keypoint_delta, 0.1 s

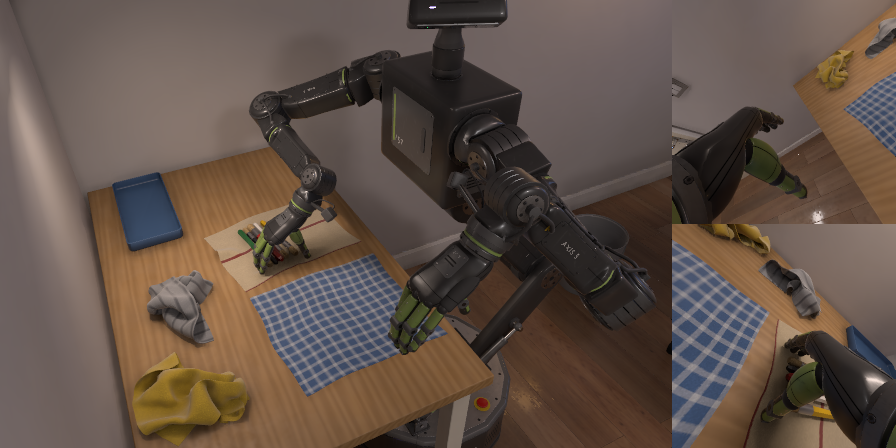R -157 878 1014, -2 100 0, -91 -2 -42, 96, tips 15 -12 123, 21 106 124, 4 106 125, -13 107 122, -28 104 102. L 117 607 559, 0 100 0, 91 0 42, 96, tips 15 12 123, 21 -106 124, 4 -106 125, -13 -107 122, -28 -104 102. Base. Camera 1672, -2 60 80, 100 4 0

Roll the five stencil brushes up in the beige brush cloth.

R500494501497499498505501501t500500500i500500501m501500501l501499500 L499500500501500499501501499 B500500500
